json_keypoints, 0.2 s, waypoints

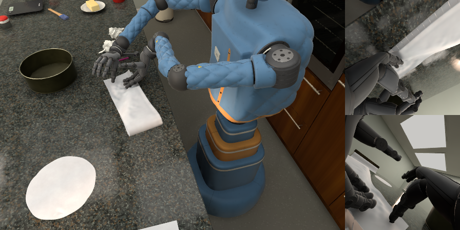R 614 -138 62, 39 69 -61, 30 53 79, 96, tips 17 -15 121, 29 106 123, 6 107 125, -18 107 121. L 539 -115 73, 98 18 -7, 7 2 100, 96, tips 17 10 123, 29 -103 124, 6 -103 125, -18 -103 121. Camera 548 802 794, -16 -65 -74, -97 25 -1
{"right": {"points": [567.1, -220.0, 135.1, 596.8, -168.3, 15.9, 632.1, -106.9, 107.7], "thumb": [16.6, -15.2, 120.5], "index": [29.1, 106.0, 123.5], "middle": [5.6, 107.0, 124.6], "ring": [-18.0, 106.8, 121.1]}, "left": {"points": [420.9, -137.0, 81.6, 542.5, -114.6, 131.2, 534.8, -116.4, 15.5], "thumb": [16.6, 9.8, 122.9], "index": [28.8, -103.3, 124.4], "middle": [5.6, -102.6, 124.6], "ring": [-17.6, -102.9, 121.1]}}

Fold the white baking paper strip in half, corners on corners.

{"right": {"points": [566.6, -220.9, 131.1, 596.0, -169.5, 11.7, 631.7, -108.0, 103.3], "thumb": [16.7, -21.5, 118.0], "index": [29.1, 105.9, 123.5]}, "left": {"points": [420.9, -136.7, 73.7, 542.7, -114.4, 123.2, 534.8, -116.1, 7.5], "thumb": [16.7, 12.5, 122.2], "index": [29.5, -106.6, 123.7], "middle": [5.6, -106.6, 124.5], "ring": [-18.4, -106.9, 120.6]}}
